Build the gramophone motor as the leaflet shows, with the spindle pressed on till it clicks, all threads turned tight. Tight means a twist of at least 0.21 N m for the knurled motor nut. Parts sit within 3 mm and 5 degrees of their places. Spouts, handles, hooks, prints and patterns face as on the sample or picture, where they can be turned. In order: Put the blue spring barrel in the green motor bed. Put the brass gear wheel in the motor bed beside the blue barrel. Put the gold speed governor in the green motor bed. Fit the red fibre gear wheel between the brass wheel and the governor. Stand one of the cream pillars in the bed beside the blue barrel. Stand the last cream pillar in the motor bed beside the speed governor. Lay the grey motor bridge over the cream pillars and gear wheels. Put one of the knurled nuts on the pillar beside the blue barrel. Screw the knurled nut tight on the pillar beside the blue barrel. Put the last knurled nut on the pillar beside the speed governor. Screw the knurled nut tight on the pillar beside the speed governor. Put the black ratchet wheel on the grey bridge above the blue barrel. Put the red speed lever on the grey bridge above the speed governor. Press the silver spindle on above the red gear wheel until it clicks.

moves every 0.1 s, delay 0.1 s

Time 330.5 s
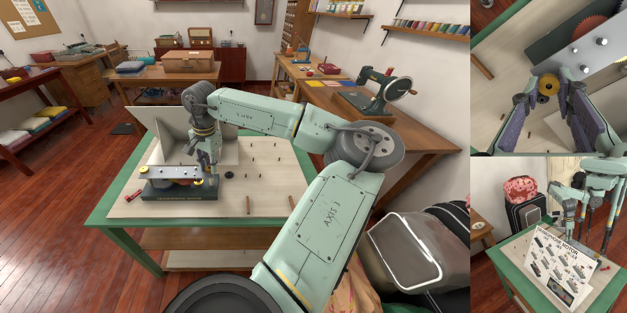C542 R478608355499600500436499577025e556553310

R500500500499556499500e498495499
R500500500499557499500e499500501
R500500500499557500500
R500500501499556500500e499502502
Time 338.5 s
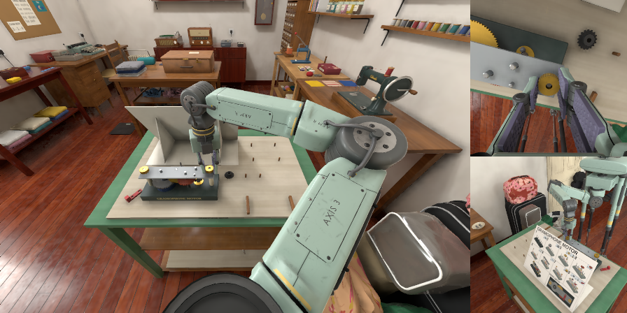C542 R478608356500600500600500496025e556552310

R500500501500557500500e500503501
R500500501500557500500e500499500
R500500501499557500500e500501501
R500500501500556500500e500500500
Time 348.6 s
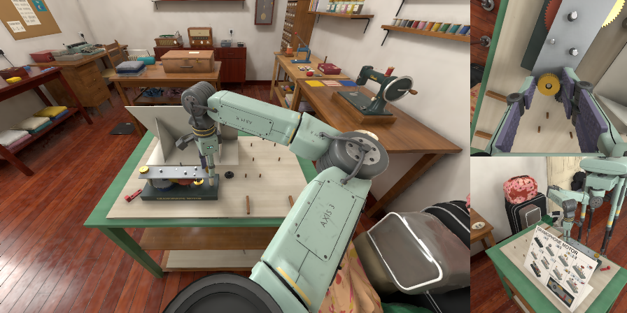C542 R478609356499600500433500574036e557563314

R500500500500443500500
R500500500500443500500e501501500
R500500500500443500500e500497499
R501500500501444500500
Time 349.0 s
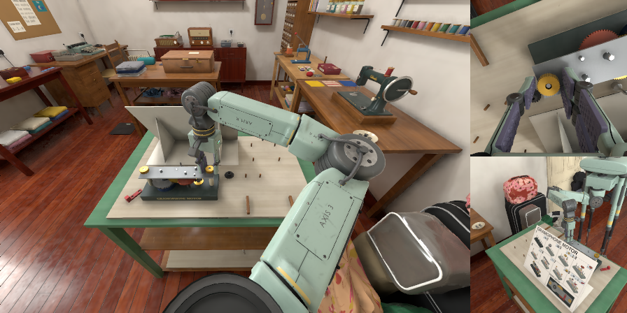C542 R478609356500600500401500512036e557563314

R500500501500444501500
R500500501500444500500
R499500501501453500500
R499500500501462500500
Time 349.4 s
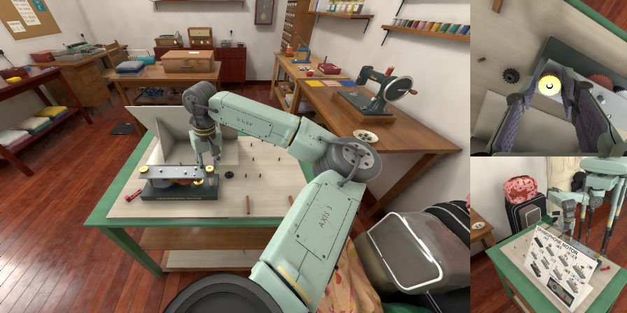C542 R478609356500600500421500438036e556568315

R500500500500477500500
hold
hold
hold
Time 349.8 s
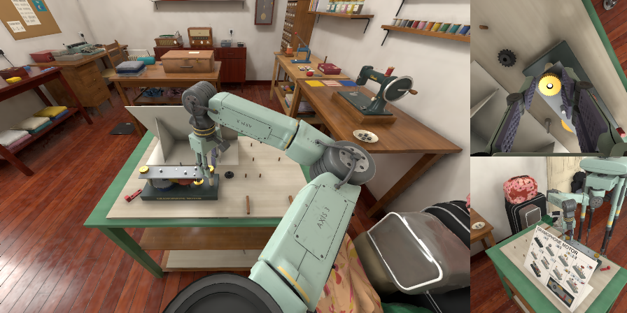C542 R478609356499600500441499419036e556569316

R500500500500503500463
R499500499500508500500
R500500499500518500500
R500500500500528500500
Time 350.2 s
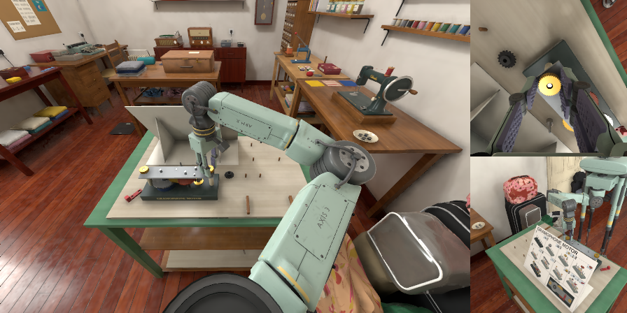C542 R478609356499600500432500427026e556568316

R500500500500541500500
R500500500500551500500
R500500500499556500500e501481494
R500500500499556500500
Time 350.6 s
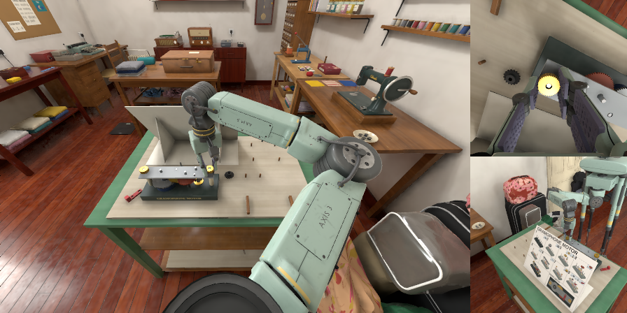C542 R478609356500600500401500485026e557563314

R500500500499557500500
R500500499500556500500
R500500499500557500500
R500500499500555500500
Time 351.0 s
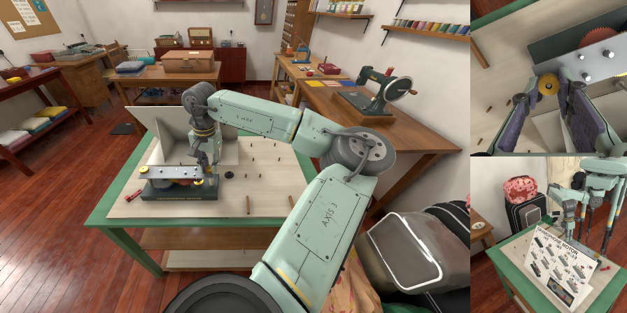C542 R478609355499600500421499561025e557556311

R499500499499557500500
R499500500499557500500e499496499
R499500500499557500500
R499500500499556500500e500504502
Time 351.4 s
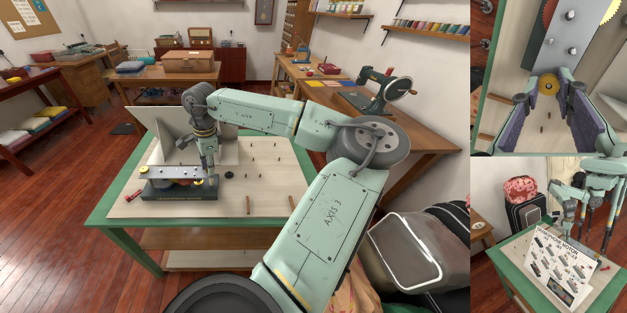C542 R478609355499600500490500600025e556552310

R499500500499556500500e499501501
R499500500499555500500e499503502
R499500500499556500500e499502502
R499500500499556500500e499499501
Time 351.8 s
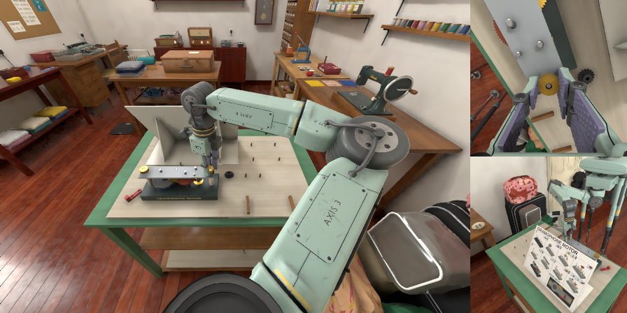C542 R478609355500600500565500576025e556552310

R499500500499556500500e500501501
R499500500500556500500
R499500501500557500500e500503501
R499500501500557500500e500502501
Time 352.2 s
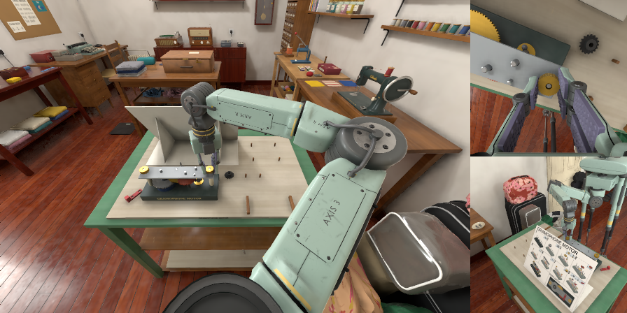C542 R478609355500600500599500516025e556552310

R499500501500556500500e500503502
R499500501500558500500e500499500
R499500501500556500500e499498500
R500500501499557500500e500502501
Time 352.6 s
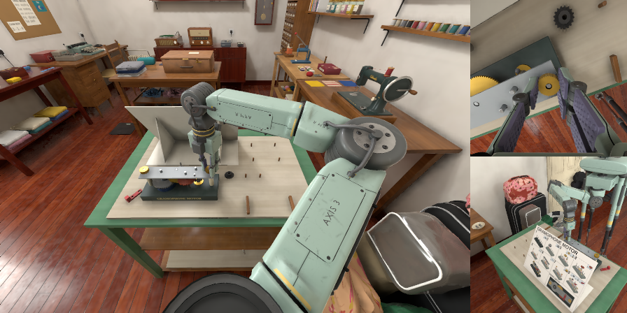C542 R478609356500600500574500432025e556552310

R500500501499557500500
R500500501500555500500e498489496
R500500501500548500500
R500500501500538500511
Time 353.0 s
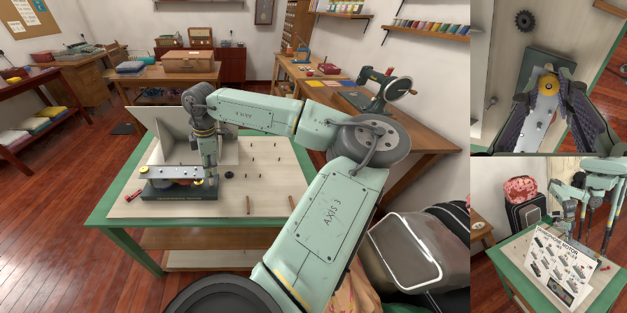C542 R478609356499600500506500400025e556549309

hold
R499500501500501500500
R499500500500485500500
R500500500500473500500
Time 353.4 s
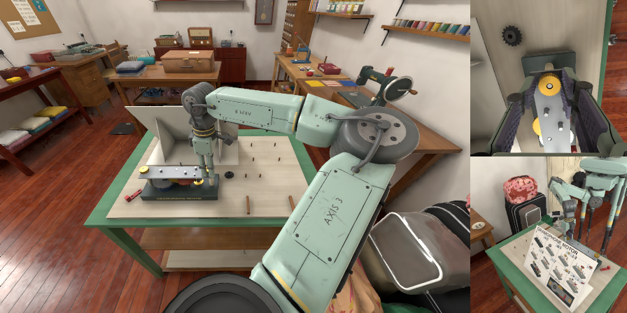C542 R478609356499600500498500400037e555548309

R500500500500461500500
R500500500500452500500
R500500500500447500500
R500500499500447500500e502520507
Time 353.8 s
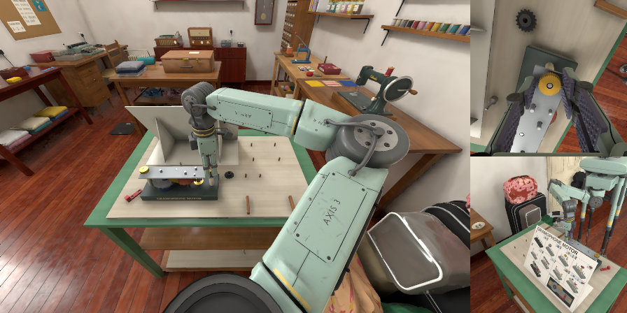C542 R478609356499600500550500413037e556554311

R500500500501446500500
R500501500501447500500
R500500500501454500500
R499500499500464500500
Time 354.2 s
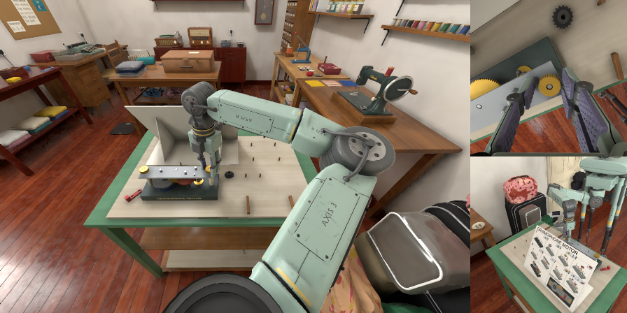C542 R478609356499600500597501478037e557560313

R499500500500480500500
R500500500
R501500500500499500500
hold
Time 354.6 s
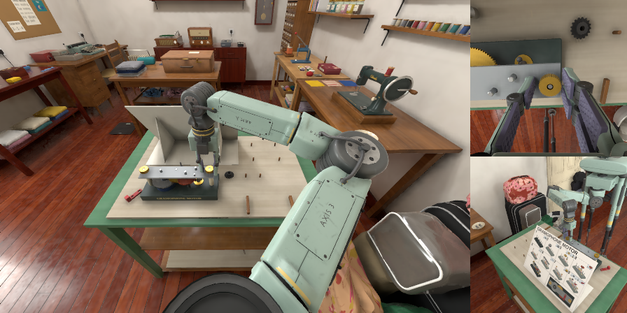C542 R477609356499600500600501495037e557562314

R500500500500500500463
R500500500500503500500
R500500500500507500500
R501500500500515500500
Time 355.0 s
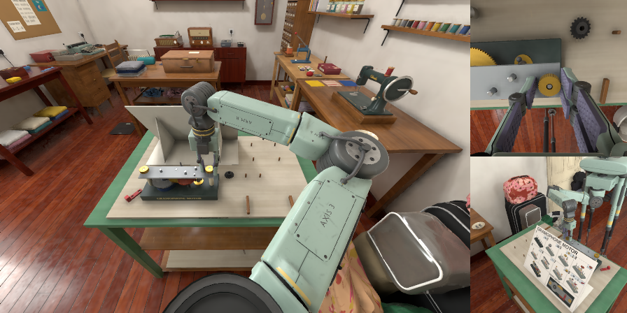C542 R478609356499600500600501491026e557561313

R500500500500523500500
R500500500500533500500e499492498
R500500500500542500500
R500500500499546500500
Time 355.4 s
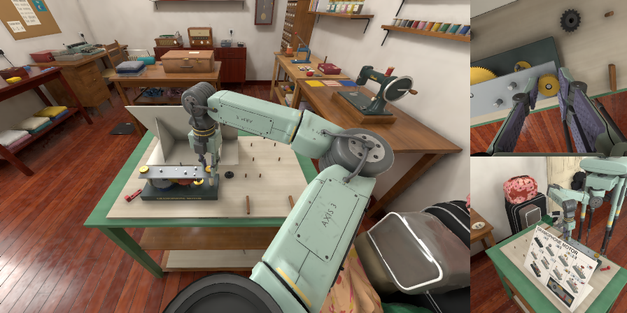C542 R478609356500600500587500450026e557558312

R500500500499547500500
R499499499500541500500
R499499500500532500500
R500498500500519501500
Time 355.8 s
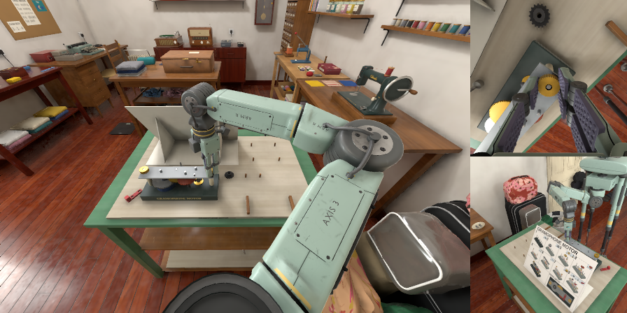C542 R478609356500600500551500414026e556552310

hold
R499498500
hold
R499498500500503500500
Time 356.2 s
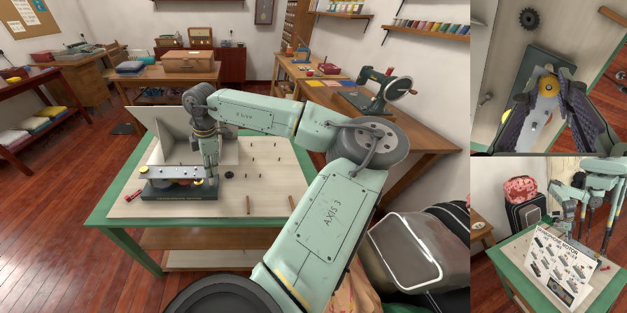C542 R478609356499600500541500409025e556552310

R499498500500515500500e499498500
R499498500500527500500
R500498500500522500500
hold
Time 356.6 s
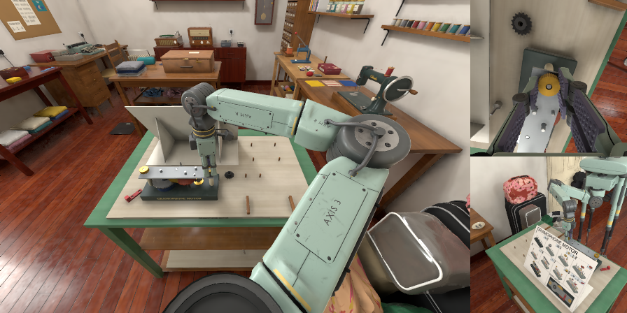C542 R478609356499600500517500401025e556550309

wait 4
R500497500
hold
hold
R500496500500501500511
hold
